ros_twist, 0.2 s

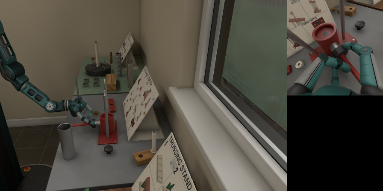R 578 -45 74, 85 -22 -48, -50 -63 -59, 49, tips 0 29 107, 30 18 153, -29 17 153. Base. Camera 934 -1087 766, -8 89 -45, 100 9 1

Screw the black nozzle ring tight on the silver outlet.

twist: {linear: {x: 0.009, y: -0.019, z: 0.016}, angular: {x: 1.40, y: 0.31, z: 0.01}}
gripper: {position: 0.034}
thumb: {thumb_x: 0.000, thumb_y: 0.000, thumb_z: 0.000}
index: {index_x: 0.000, index_y: 0.000, index_z: 0.000}
middle: {middle_x: 0.000, middle_y: 0.000, middle_z: 0.000}
cmd_vel: {linear: {x: 0.000, y: 0.000}, angular: {z: 0.00}}
